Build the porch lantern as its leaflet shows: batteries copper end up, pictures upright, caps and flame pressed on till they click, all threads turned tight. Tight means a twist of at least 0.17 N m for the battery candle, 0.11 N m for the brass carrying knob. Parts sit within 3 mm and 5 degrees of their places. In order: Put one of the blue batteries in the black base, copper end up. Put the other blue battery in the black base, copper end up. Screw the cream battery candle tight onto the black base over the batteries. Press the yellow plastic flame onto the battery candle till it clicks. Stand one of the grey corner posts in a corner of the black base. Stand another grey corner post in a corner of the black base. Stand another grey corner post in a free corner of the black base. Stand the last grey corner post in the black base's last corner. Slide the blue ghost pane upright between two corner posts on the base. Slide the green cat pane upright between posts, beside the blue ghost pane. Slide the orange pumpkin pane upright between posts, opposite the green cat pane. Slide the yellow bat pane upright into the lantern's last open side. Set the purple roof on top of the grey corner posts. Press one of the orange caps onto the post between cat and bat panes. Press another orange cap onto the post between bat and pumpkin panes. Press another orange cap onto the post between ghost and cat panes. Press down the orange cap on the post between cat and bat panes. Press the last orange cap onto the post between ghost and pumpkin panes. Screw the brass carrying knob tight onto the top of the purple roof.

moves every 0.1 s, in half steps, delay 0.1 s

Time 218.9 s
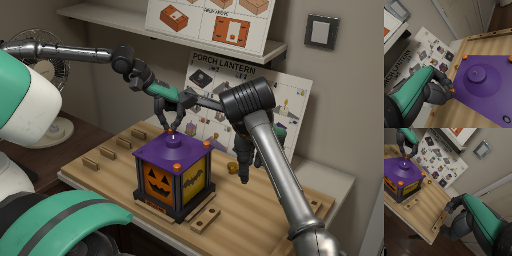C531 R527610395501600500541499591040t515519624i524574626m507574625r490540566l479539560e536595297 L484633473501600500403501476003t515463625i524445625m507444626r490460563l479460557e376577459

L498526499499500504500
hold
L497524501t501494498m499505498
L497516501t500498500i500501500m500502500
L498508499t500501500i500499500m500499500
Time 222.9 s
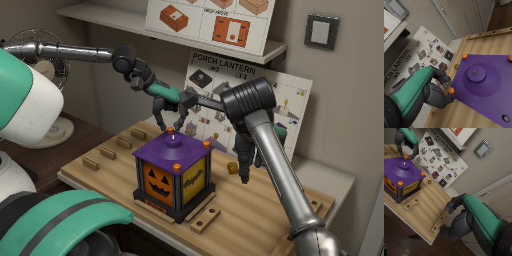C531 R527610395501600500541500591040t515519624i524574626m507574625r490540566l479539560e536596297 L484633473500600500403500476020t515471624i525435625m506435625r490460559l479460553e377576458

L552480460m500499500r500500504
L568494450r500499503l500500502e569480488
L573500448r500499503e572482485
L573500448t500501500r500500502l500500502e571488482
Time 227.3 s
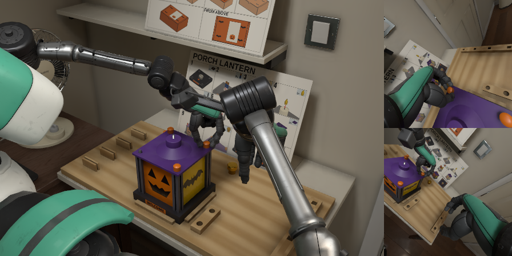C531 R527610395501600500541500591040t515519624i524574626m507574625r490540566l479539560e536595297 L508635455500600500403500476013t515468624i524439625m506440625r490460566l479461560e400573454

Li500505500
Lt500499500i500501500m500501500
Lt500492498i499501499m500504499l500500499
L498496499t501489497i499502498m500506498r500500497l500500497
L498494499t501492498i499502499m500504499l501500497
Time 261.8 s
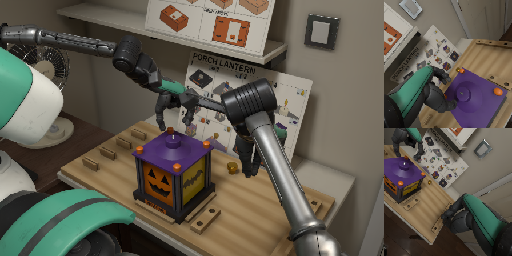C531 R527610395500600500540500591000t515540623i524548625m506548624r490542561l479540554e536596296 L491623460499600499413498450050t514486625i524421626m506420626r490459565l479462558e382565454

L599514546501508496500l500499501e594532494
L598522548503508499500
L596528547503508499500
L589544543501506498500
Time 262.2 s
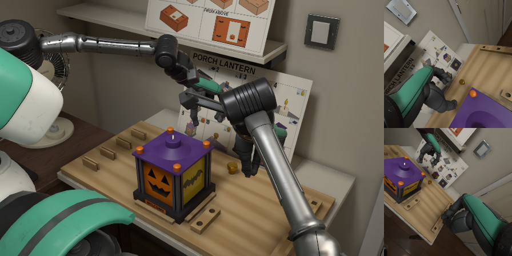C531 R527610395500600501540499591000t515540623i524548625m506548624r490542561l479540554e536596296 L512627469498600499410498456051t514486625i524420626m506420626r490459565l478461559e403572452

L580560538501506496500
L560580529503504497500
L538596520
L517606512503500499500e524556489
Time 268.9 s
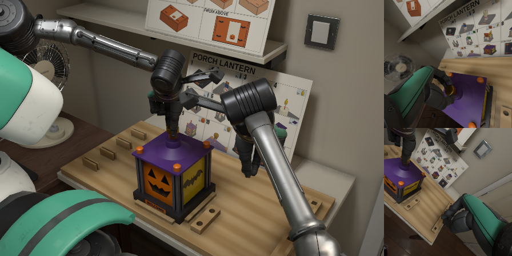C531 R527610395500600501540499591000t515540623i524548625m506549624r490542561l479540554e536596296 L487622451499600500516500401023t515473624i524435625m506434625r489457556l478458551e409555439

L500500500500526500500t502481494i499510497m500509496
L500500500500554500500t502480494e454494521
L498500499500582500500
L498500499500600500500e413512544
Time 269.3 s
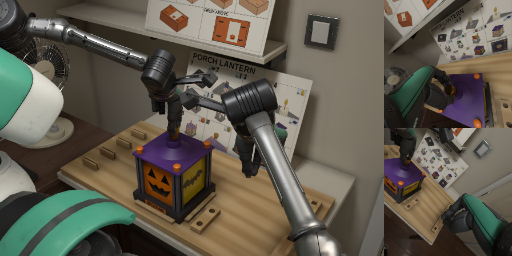C531 R527610395500600501540499591000t515540623i524548625m506549624r490542561l479540554e536596296 L488622451499600500496500400022t515473624i524435625m506435625r489457556l478458551e405555441

L498502499498606499500
L498502499498608499500e414542546
L497500501500606500500i498510497
L498500499501602498500
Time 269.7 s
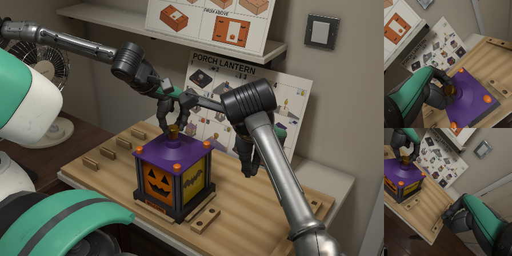C531 R527610395500600501540499591000t515540623i524548625m506549624r490542561l479540554e536596296 L487622451499600501429500430022t515473624i524435625m507435625r489457556l478458551e387560450

L497502501499598497500
L499500502498596499500e485582535
L499500502498596499500e510596535
L499502502498600499500
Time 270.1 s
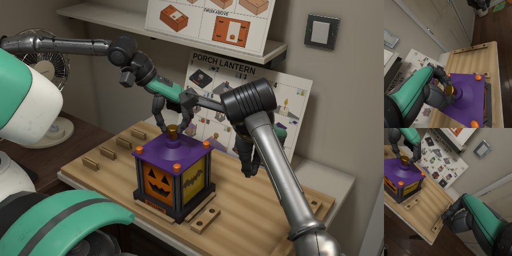C531 R527610395500600501540499591000t515540623i524548625m506549624r490542561l479540554e536596296 L487622451500600501400500503022t515473624i524435625m507435625r489457556l478458551e379574458

L499502502498604499500
L502502501497608501500
L502502501497610501500e592528487
Rm499500500 L500502500497610501500
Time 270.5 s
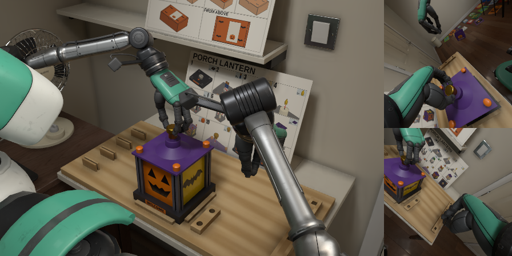C531 R527610395500600501540499591000t515540623i524548625m506549624r490542561l479540554e536596296 L487622452501600501430500572022t515473624i524435625m507435625r489457556l478458551e389589461

L500502500499610502500e615494461
L501502498499610502500
L501500498499596502500
L501502498499566502500e571488453
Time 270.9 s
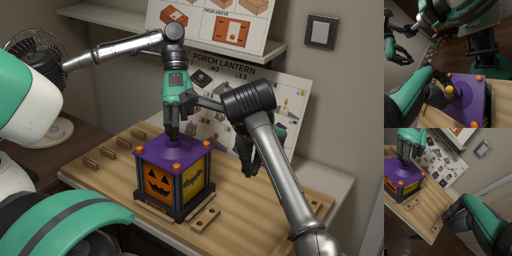C531 R527610395500600501540499591000t515540623i524548625m505549624r490542561l479540554e536596296 L487622452502600499502501600022t515473624i524435625m506435625r489457556l478458551e412589453

L499502497501542503500e542472465
Rm501500500 L499502497501532503500e534458465
L500500500499528502500e532450458
hold
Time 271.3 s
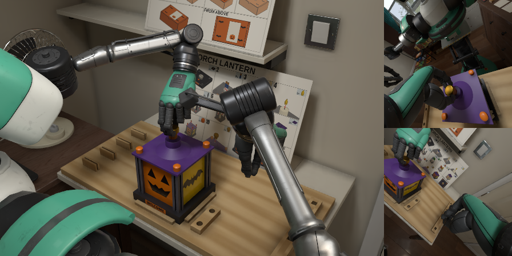C531 R527610395500600501540499591000t515540623i524548625m506549624r490542561l479540554e536596296 L487622452501600499533501594022t515473624i524435625m506435625r489457556l478458551e423584445

hold
hold
hold
Lt502481494m499508497
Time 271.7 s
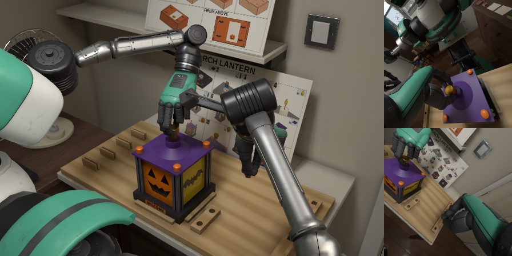C531 R527610395500600501540499591000t515540623i524548625m506549624r490542561l479540554e536596296 L487622452501600499537501593022t515473624i524435625m506435625r489457556l478458551e425580442

Lt501491498i499505499m500504499
Lt500501500i500499500m501500500
Lm500499500
L500502500500496500500t500501500i500498500m500498500
L500502500502474501500t500501500i500498500m500498500
Re500498500 L500502500504448501500t500503500i500497500m500497500e446502544
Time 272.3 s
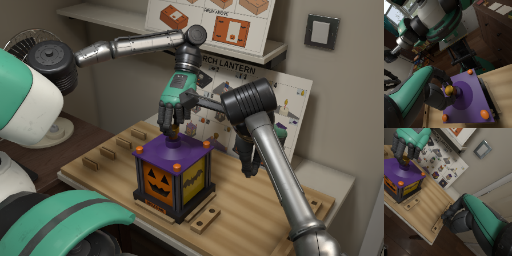C531 R527610395500600501540499591000t515540623i524548625m506549624r490542561l479540554e536596296 L487623452500600499534501594027t515475624i525433626m506433625r489457556l478458551e425580442

L497502501502420501500t500504500i499495500m500496500r500501502l500500502e413510563
L497500501500400500500t500503500r500502506l501502505e389514566
Ri500502500 L497496501499392497500t500501500r500501504l501503505
L498496499499390497500r501503504l501502505
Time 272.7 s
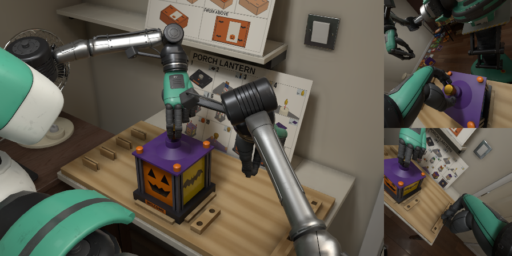C531 R527610395500600501540499591000t515540623i524548625m506549624r490542561l479540554e536596296 L487623452499600501483499599034t515478624i524428626m506429625r490458558l478459553e409581453

L499496497501390498500r501502504l500500503
L499498497501390498500l500500502e406456504
L499498497499392497500i500501500r500500502l500500502
L499498497499396497500r500499501e446424472
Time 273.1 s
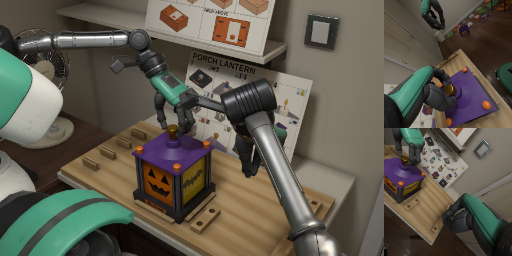C531 R527610395500600501540500591000t515540623i523548625m506549624r490542561l479540554e536596296 L487623452498600501417498556035t515478624i524428626m506428625r491461564l478460558e387576458

Rt500502499 L501498498501400498500r500499501
L501498498503402499500r500499501e496396438
L501498496503404499500
L500498500503406499500e542400408
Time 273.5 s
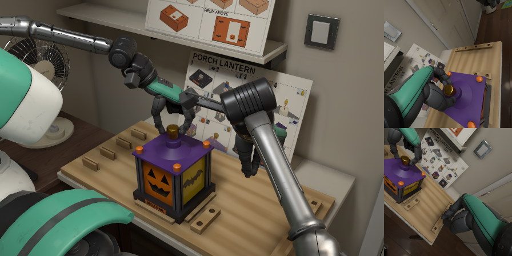C531 R527610395500600501540500591000t515539623i523548625m506549624r490542561l479540554e536596296 L487623451499600499403499477034t515478624i524429626m506428625r491460565l478461559e381558449

Rt500503499 L499500502502402501500e554430423
L499498502502396501500e559474458
L502498501502392501500e568510492
L501500503502390501500e576534511
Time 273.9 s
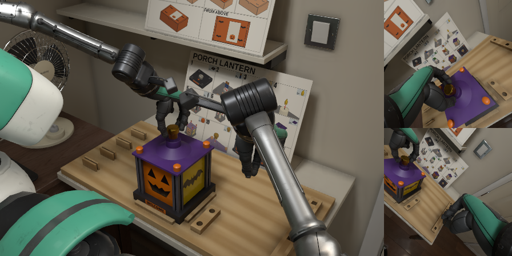C531 R527610395500600501540499591000t515539623i523548625m506549624r490542561l479540554e536596296 L487623451500600499442499418034t515478624i524429626m506428625r491460566l478461559e390544436

L501498503502390501500e584552520
L502498501501390503500e591558512
L502500501501390503500
L501500498501390503500
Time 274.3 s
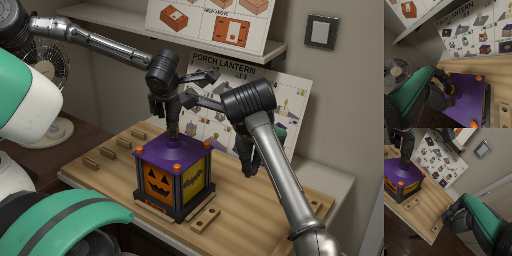C531 R527610395500600501540499591000t515539623i523548625m506549624r490542561l479540554e536595296 L487623451501600499519498402034t515478624i524429626m506428625r491460566l478461559e407554439

L501500498501390503500e579556481
L501500498499392502500e574572492
L499502502499398502500e565548472
L497502501499414502500e554510448
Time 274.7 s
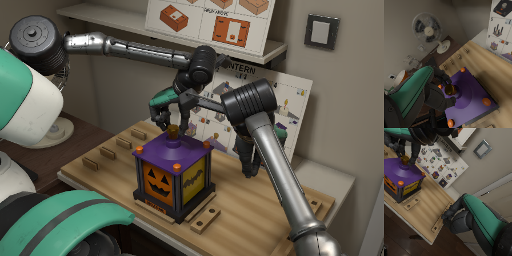C531 R527610395500600501540499591000t515539623i523548625m506549624r490542561l479540554e536596296 L488623451501600499578499437034t515478624i524429626m506428625r491460566l478461559e423565435

L499498497500438500500e539496449
L501494496500470500500
L500496500500492500500
hold
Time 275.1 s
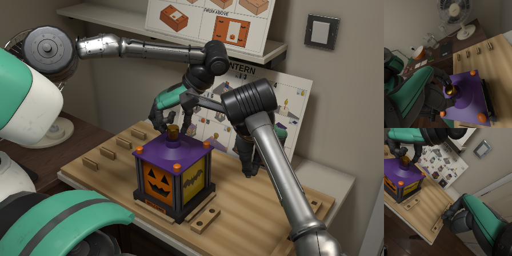C531 R527610395500600501540499591000t515539623i523548625m506549624r490542561l479540554e536596296 L488622451500600500598500479034t515478624i524429626m506428625r491460566l478461559e432566427

hold
hold
Lt500498500i500502500m500502500
Lt500495500i500505500m500505500
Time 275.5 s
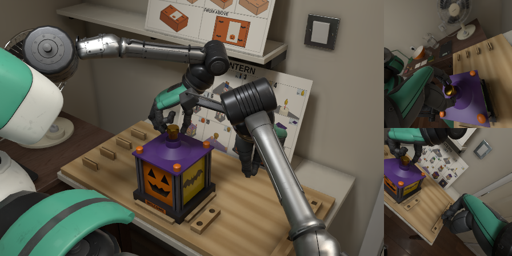C531 R527610395500600501540500591000t515539623i523548625m506549624r490542561l479540554e536596296 L488623452500600500598500479034t515478624i524429626m506428625r491460566l478461559e432567427

Li500505500
Lt500496500i500506500m500505500
Lt500501500i500501500m500501500
L501500498499504502500t500493499i500504499m500503499l501500499
L501500498499526502500t501485496i499507498m500506498r500500497l501500497
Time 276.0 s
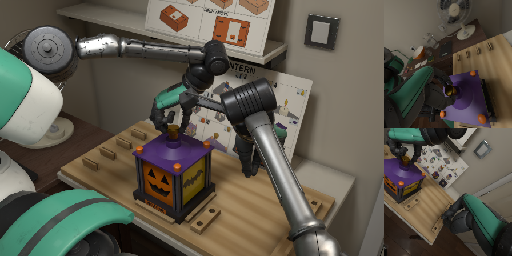C531 R527610395500600501540499591000t515539623i523548625m506549624r490542561l479540554e536596296 L487623452500600500598500479026t515475625i524433626m506433626r491460566l478461559e432566427

L500500500500554500500t502479494i499510497m499509497e471484526
L498500499500580500500t501481494m499509496r500500497e446488552
L498500499501598498500t501481494i498512496m499510496r499500497l500500498e438484556
L500498500501606498500i498511497l500500498
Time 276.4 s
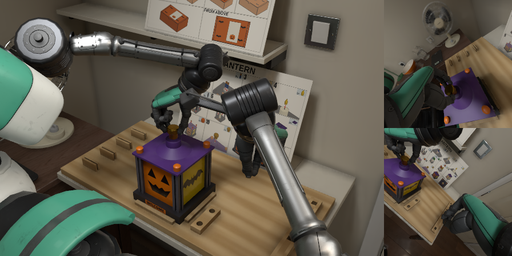C531 R527610395500600501540499591000t515539623i523548625m506549624r490542561l479540554e536596296 L488623451499600499584500446023t516472624i524434626m506434625r491460563l479461557e426564432

L500498500500608500500m500509497r500500497l501499498
L499500497500608500500r500499497l501499498e417474537
L499500497500608500500
L498500499500608500500r500499498l500500498e406498544
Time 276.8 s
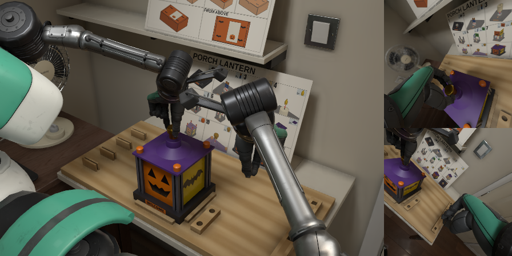C531 R527610395500600501540499591000t515539623i523548625m506549624r490542561l479540554e536596296 L488623451500600500520500402023t515472624i524434625m506434625r490460559l479460554e410559441

L497500501500608500500
L496500501498608499500e406528544
L498500499498608499500r499499498l500499499
L498500499498606499500
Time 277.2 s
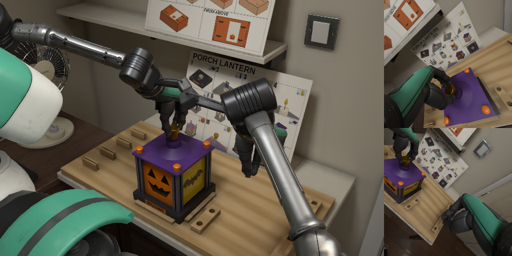C531 R527610395500600501540499591000t515539623i523548625m506549624r490542561l479540554e536596296 L487623451499600500444500417023t515472624i524434626m506434625r490459557l479460552e391561450

L499500502498604499500e446556533
L499500504498602499500
L499500502498598499500
L499500502498598499500
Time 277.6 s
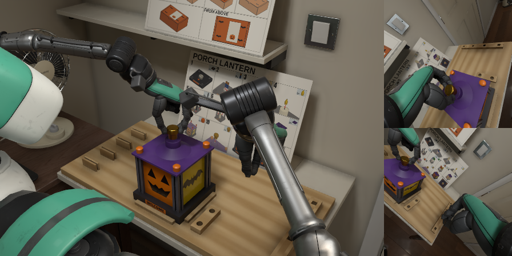C531 R527610395500600501540499591000t515539623i523548625m506549624r490542561l479540554e536595296 L487623451499600501402499480023t515472624i524434626m506434625r490458556l478459551e379573457

L501500503497602501500
L501500503497606501500
L502500501497608501500
L501500498497610501500e595526486
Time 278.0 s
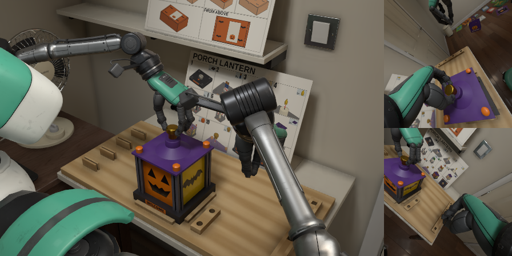C531 R527610395500600501540499591000t515540623i523548625m506549624r490542561l479540554e536595296 L487623452500600501414499552023t515472624i524434626m506434625r490458556l478459551e386585461

L501500498497610501500
L501500498497610501500
L501500498499610504500e621496442
L501500496501590504500
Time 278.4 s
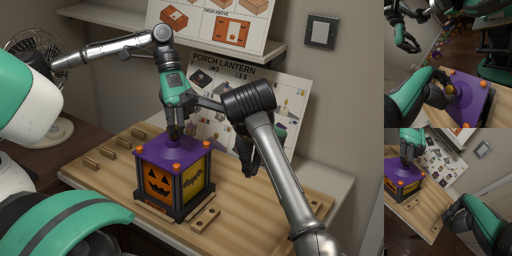C531 R527610395500600501540499591000t515540623i523548625m506549624r490542561l479540554e536596296 L487623452501600500468500595023t516472624i524434626m506434625r490458556l478459551e407590456

L501500496501560504500e566482452
L499500496499540502500e543468463
L499502497499534502500t500481494i499512497r500499500e534452458
L498500499501524503500e524456464
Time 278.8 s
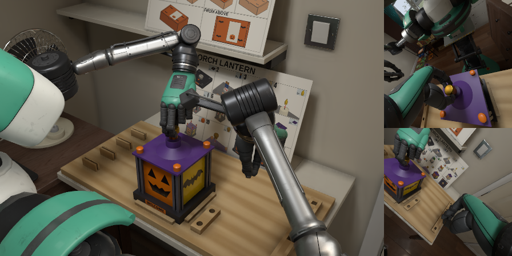C531 R527610395500600501540500591000t515540623i523548625m506549624r490542561l479540554e536596296 L488623452501600499527501596023t516472624i524434626m506434625r490458556l478459551e422586446

L500498500502510501500
hold
hold
hold
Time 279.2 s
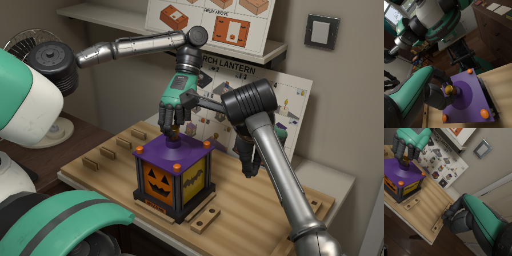C531 R527610395500600501540499591000t515540623i523548625m506549624r490542561l479540554e536596296 L488623452500600500537500593023t515473624i524435626m506434625r490457556l478459551e425580442

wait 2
Lt501485496i498508498m500507498
Lt500495499i499503499m500502499
Lt500501500i500499500m500499500
L500500500500496500500t500501500m500499500
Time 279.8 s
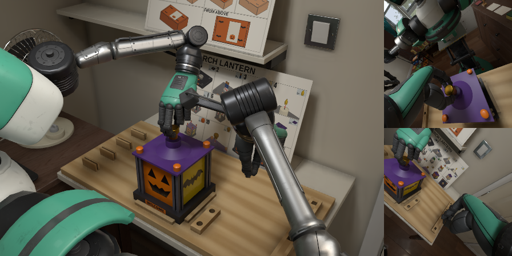C531 R527610395500600501540499591000t515540623i523548625m506549624r490542561l479540554e536596296 L487623452500600500537500593024t514473624i524434626m506434625r490457556l478459551e425580442

L500500500500474500500t500501500i500498500m500498500
L499500502500446500500t500502500i500498500m500498500e444506545
L497500501500420500500t500504500i500496500m500496500
Re500500500 L496500501500402500500e391508566
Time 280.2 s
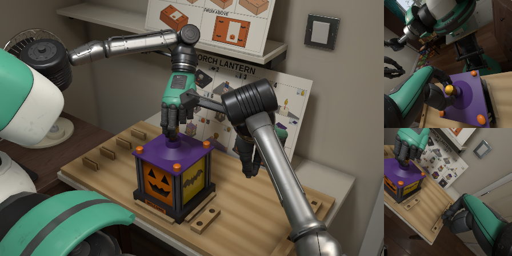C531 R527610395500600501540499591000t515540623i523548625m506549624r490542561l479540554e536596296 L488623452500600500511500599029t514476624i524431626m506431625r490457556l478459551e420580446

L496496499500392500500t500502500i500497500r500501501l500501501e383510558
L498496499499390497500r500501504l500501504
L499496497499390496500t501500500l500501503e388478523
L499500497501390498500r500501507l501501506
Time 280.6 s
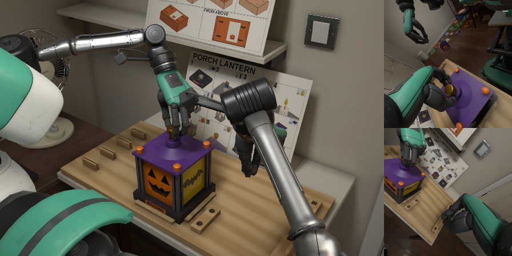C531 R527610395500600501540499591000t515540623i523548625m506549624r490542561l479540554e536595296 L487623452499600500446499584035t514478624i524428626m506429625r490458558l478459553e397581457

L499498497501392498500i499500500e421442490
Ri500501500 L499500497499396497500r500501505l501501504
L501498498499400497500r500500502e468414461
L501498498501406498500r500500501
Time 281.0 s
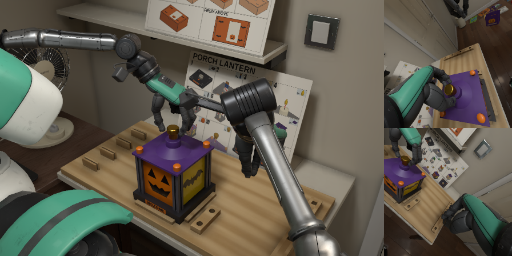C531 R527610395500600501540500591000t515540623i523548625m506549624r490542561l479540554e536595296 L487623452499600499401499513035t515478624i524428626m506429625r490460565l479461559e381570456

L499498497503408499500e518398430
L499500497502406501500
L500500500502402501500e550440442
Ri501502500 L502500501502398501500e559482472
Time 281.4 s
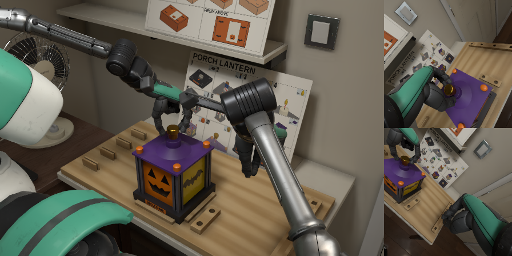C531 R527610395500600501540499591000t515540623i523548625m506549624r490542561l479540554e536595296 L487623451499600499415499447035t515478624i523428626m506429625r490460566l479461560e383550443

L502500501502394501500e571504487
L501500503502390501500e584514487
L502498501502390501500e590530493
L501500498501390503500
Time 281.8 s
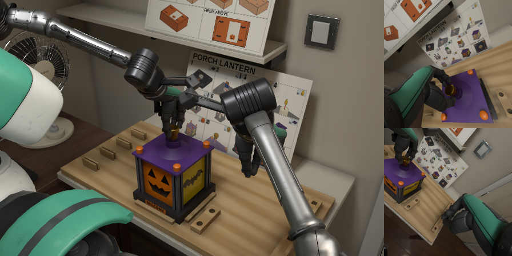C531 R527610395500600500540500591000t515540623i523547625m506549624r490542561l479540554e536595296 L487623452501600499467499406035t515478624i523428626m506429625r490460566l479461560e397549439

L501502498501390503500
L501500498501390503500
L501500498499392502500e583562490
L501500498499392502500e572584506
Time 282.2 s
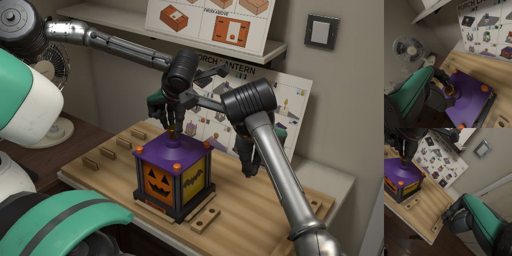C531 R527610395500600501540499591000t515540623i523547625m506549624r490542561l479540554e536596296 L488622451501600500554500416035t515478624i523428626m506429625r490460566l479461560e416556434

L497504501499396504500e567560481
L497504501499412504500e555520450
L501498498500436500500e542500448
L501496496501466498500
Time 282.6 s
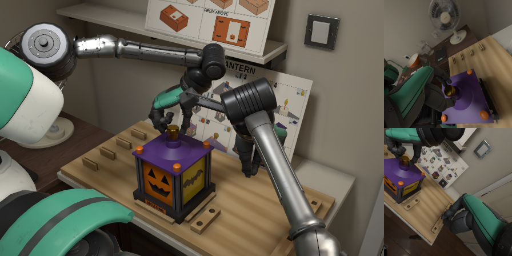C531 R527610395500600500540500591000t515540623i523547625m506549624r490542561l479540554e536595296 L487623452499600500595501470035t515478624i523428626m506429625r490460566l479461560e429566430

hold
hold
hold
hold
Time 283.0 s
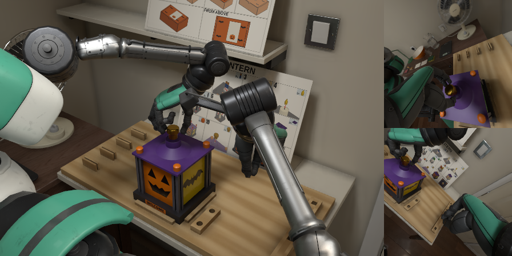C531 R527610395500600501540499591000t515540623i523547625m506549624r490542561l479540554e536595296 L488623451500600500598500479035t515478624i523428626m506429625r490460566l479461560e432567426

Lt500499500i500503500m500501500
Lt500495500i500506500m500505500
Li500507500
Lt500496500i500507499m500505500
Lt500499500i500501499m500505500
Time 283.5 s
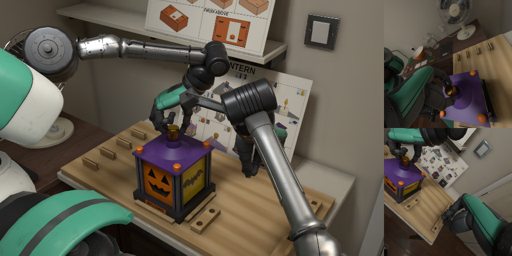C531 R527610395500600501540499591000t515540623i523547625m506549624r490542561l479540554e536595296 L488623451500600500598500479027t515475624i524432626m506432625r490460566l479461560e432567427

L500500500500506500500t501493499i500505499m500503499l500500499
L500500500499526502500t501485496i499508498m500505497r500500497l500500498
L500500500499552502500l501500497e471486524
L498502499498580499500i499509498m500506498r500500497e450488551
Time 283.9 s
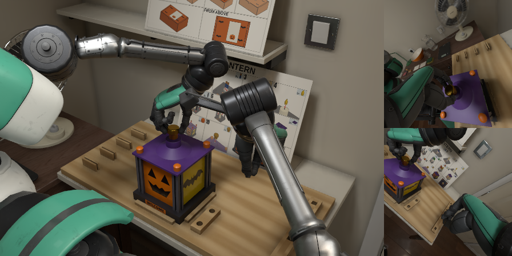C531 R527610395500600501540499591000t515540623i523547625m506549624r490542561l479540554e536595296 L487623452499600500596500471024t515474624i524434626m506434625r490460565l479461559e431565427

L500500500499600497500t501486497i499510498m500507498r500500497l501499497e436484557
L500498500501608498500t501484495i498511497m500508497
L501500498500608500500t501481495i498511497m500509497r500500497l500500498
L499500497500608500500t501480494r500499497l500500498e419474537
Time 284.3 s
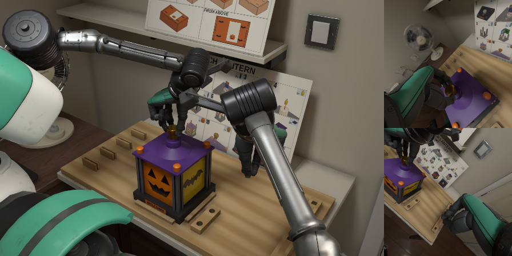C531 R527610395500600501540499591000t515540623i523547625m506549624r490542561l479540554e536595296 L487623452500600500556500417023t515473624i524435626m506435625r490460561l479460555e418562437

L498500499500608500500l500500498
L498500499500608500500t502480494r500499497l500499498e407498542
L498500499500608500500
Ri501503500 L498500499498608499500
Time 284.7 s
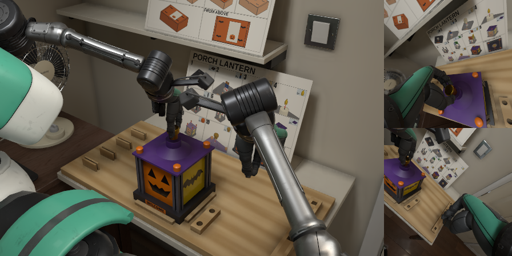C531 R527610395500600501540499591000t515540623i523547625m506549624r490542561l479540554e536595296 L488623451499600500480500402023t515473624i524435626m506435625r490459558l479460553e400558445

L497500501498606499500r500499499l500499499e416538541
L497502501498606499500
L497502501498604499500
L497500501498600499500
